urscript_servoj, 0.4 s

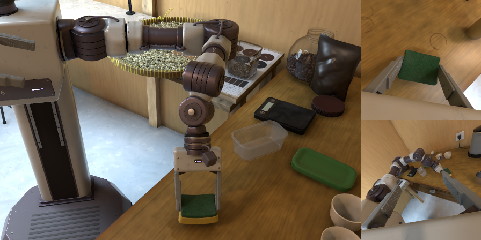R joints 91 32 -40 143 -55 2 -36, 312 83 372, 4 96 -29, 97 -11 -23, 104. L joints 81 85 -80 118 -61 -13 -69, 490 429 52, 54 -8 -84, -14 -99 0, 81. Torso joints 539. Camera 1045 280 738, -79 15 -60, 18 98 1
servoj([1.5966, 0.5514, -0.7043, 2.5012, -0.9637, 0.0295, -0.6235]) # right
rq_move(0) # right
servoj([1.4128, 1.4854, -1.3976, 2.0573, -1.0594, -0.2330, -1.2104]) # left
rq_move(57) # left
set_torso([0.539])

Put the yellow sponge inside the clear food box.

servoj([1.5972, 0.5518, -0.7045, 2.5015, -0.9642, 0.0290, -0.6226]) # right
servoj([1.4845, 1.6835, -1.3003, 2.1520, -1.2274, -0.1407, -1.1230]) # left
rq_move(59) # left
